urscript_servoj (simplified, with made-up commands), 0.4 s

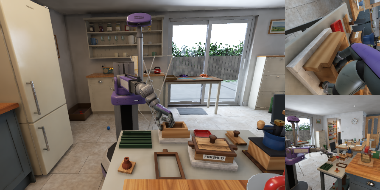R joints -16 92 82 25 -56 -86, 691 245 65, 50 -12 -86, 12 99 -6, 31, tips 15 25 122, 24 71 123, 6 70 123, -8 30 72, -18 31 63. Torso joints 579. Base. Camera 1366 69 458, -96 8 -28, 9 100 -2
servoj([-0.2816, 1.6136, 0.082, 0.4399, -0.9738, -1.4936])
rq_move(171)
set_thumb([0.015, 0.025, 0.122])
set_index([0.024, 0.071, 0.123])
set_middle([0.006, 0.070, 0.123])
set_ring([-0.008, 0.030, 0.072])
set_little([-0.018, 0.031, 0.063])
set_torso([0.579])
set_base([0.000, 0.000, 0.0000])

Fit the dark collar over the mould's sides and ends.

servoj([-0.2817, 1.6250, 0.082, 0.4367, -0.9840, -1.4878])
rq_move(168)
set_thumb([0.015, 0.024, 0.122])
set_index([0.024, 0.070, 0.123])
set_ring([-0.008, 0.031, 0.077])
set_little([-0.018, 0.032, 0.070])
